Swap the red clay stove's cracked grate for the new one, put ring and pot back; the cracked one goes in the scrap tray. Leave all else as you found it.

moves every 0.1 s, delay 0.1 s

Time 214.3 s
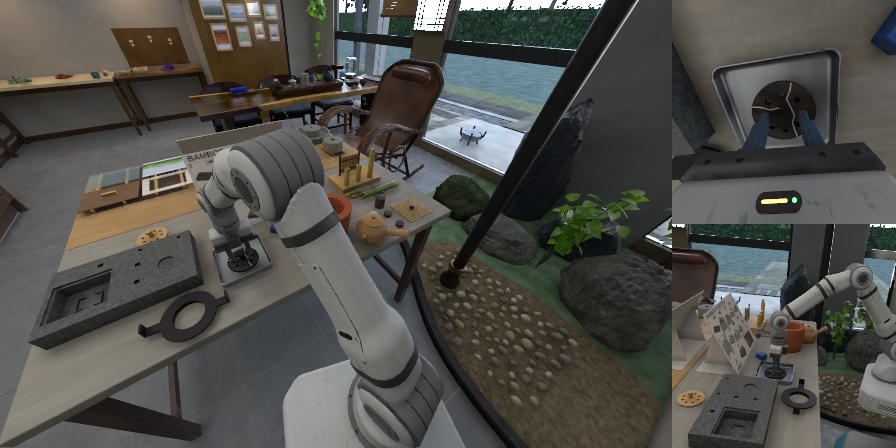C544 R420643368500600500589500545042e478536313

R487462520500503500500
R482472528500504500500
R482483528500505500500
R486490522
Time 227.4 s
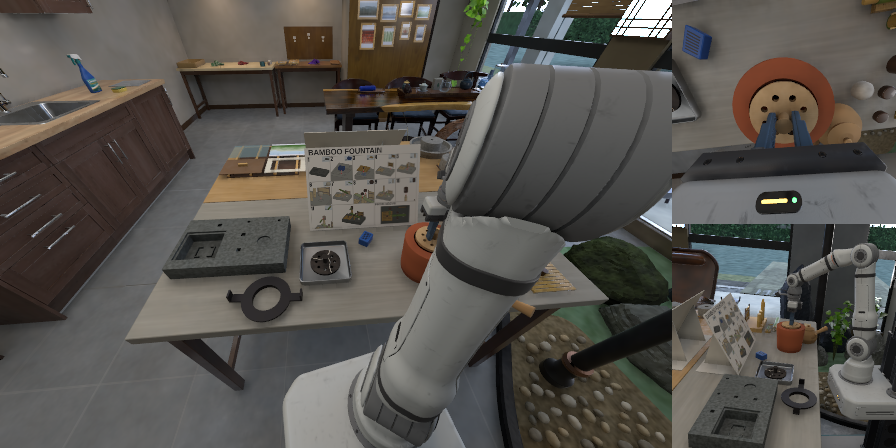C544 R568617358500600500600500501021e529516285

R500515500
R500516500
R500515500
R500512500
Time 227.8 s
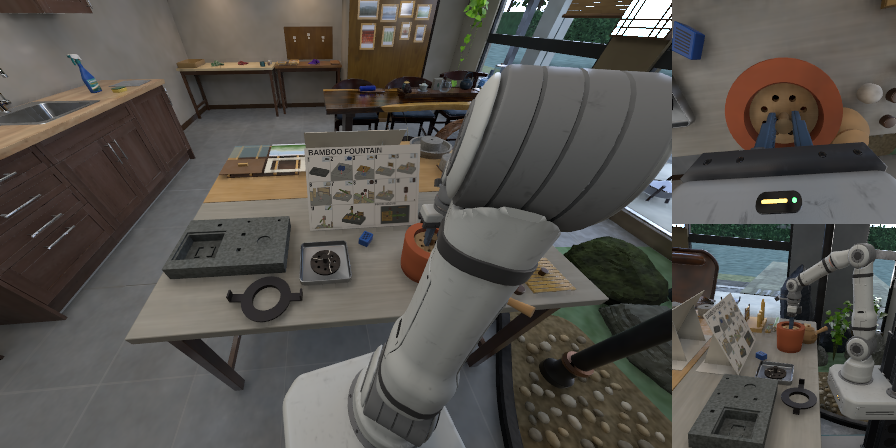C544 R568623358500600500600500501021e531517287

R500507500500500500521
R500502500
R500499500
hold
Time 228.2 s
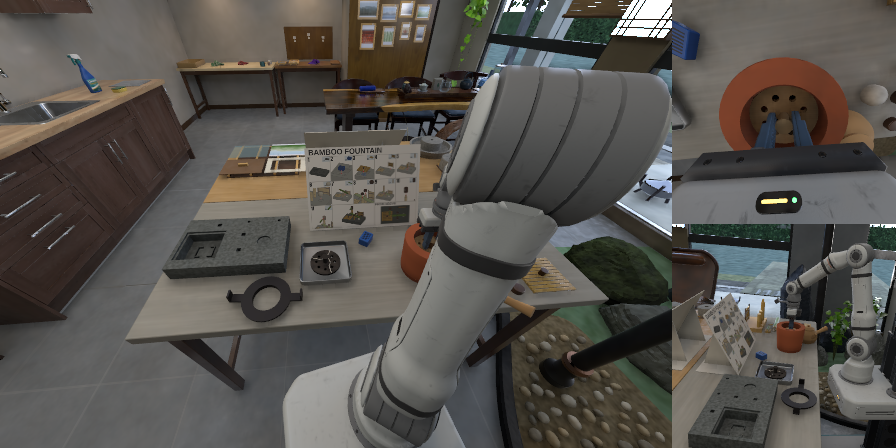C544 R568625358500600500600500501021e531517288

hold
hold
hold
hold
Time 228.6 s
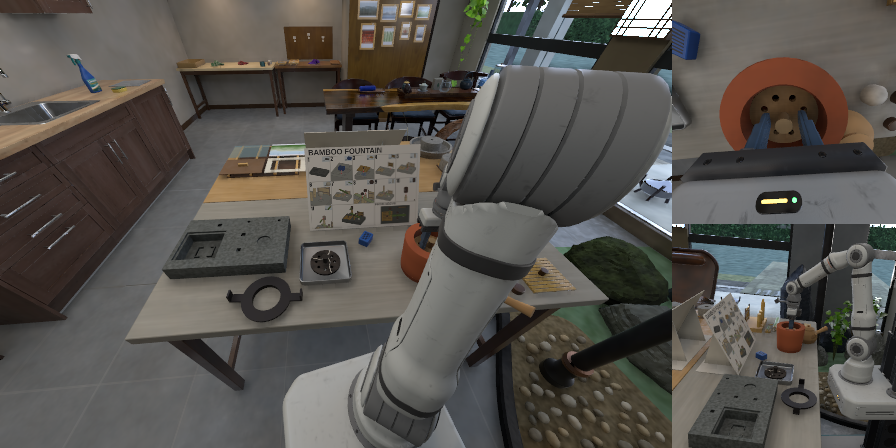C544 R568625358500600500600500501042e531517288

hold
R500489500
R499477500
R493464498
R483460495500500500505
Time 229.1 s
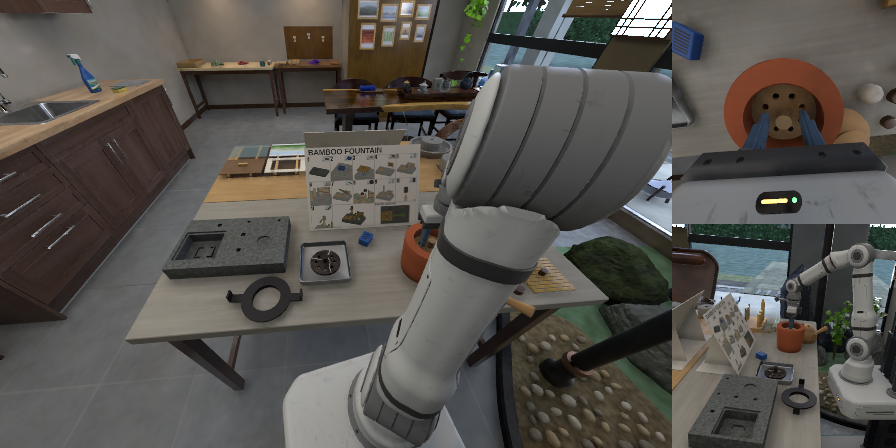C544 R567621358500600500600500501042e530517286

R468467491
R455479487500500500510
R448493485
R446502485500500500505
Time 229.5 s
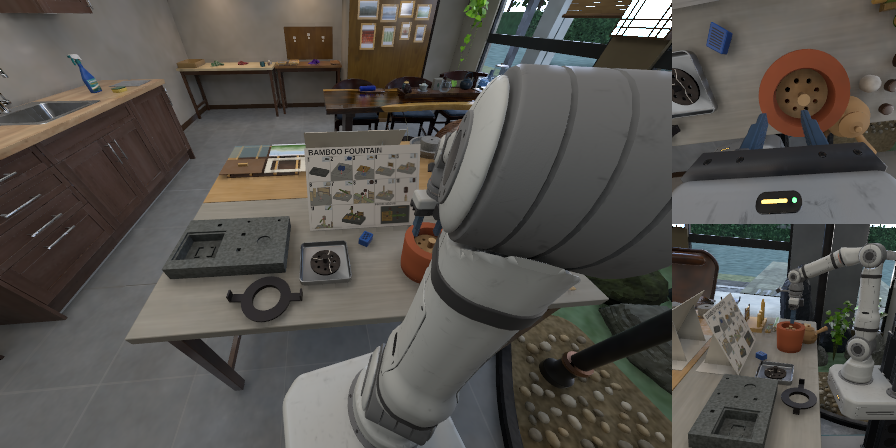C544 R553607355500600500600500500052e523515272

R446510485
R447513485500500501504
R447515485
R447517485500500501504
